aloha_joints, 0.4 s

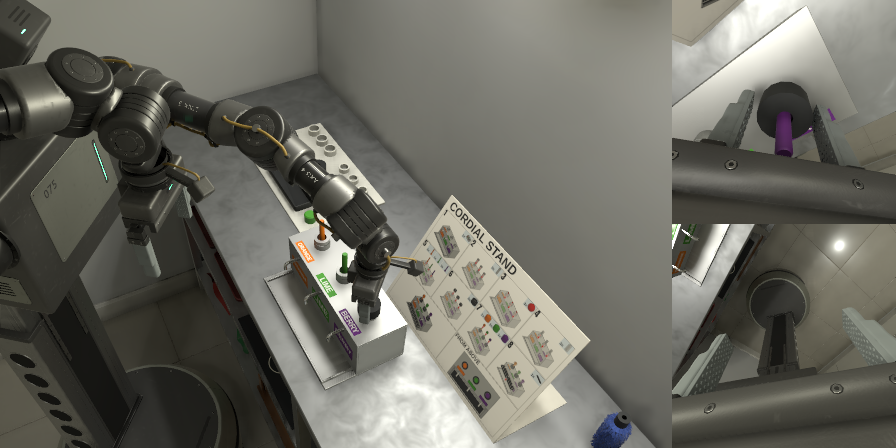R joints 162 17 -125 116 -49 57 -171, 381 -140 510, 0 0 -100, 0 -100 0, 110. L joints 93 -11 -124 34 -72 29 131, 661 68 149, 0 0 -100, -12 -99 0, 58. Torso joints 846. Base. Camera 752 -681 1171, -15 68 -72, 98 21 0
[1.619, -0.185, -2.156, 0.586, -1.254, 0.513, 2.293, 0.53, 2.832, 0.294, -2.185, 2.028, -0.852, 0.997, -2.985, 1.00, 0.846, 0.000, 0.000, 0.000]

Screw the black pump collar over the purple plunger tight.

[1.618, -0.191, -2.164, 0.578, -1.254, 0.520, 2.288, 0.31, 2.832, 0.295, -2.185, 2.028, -0.852, 0.997, -2.985, 1.00, 0.846, 0.000, 0.000, 0.000]
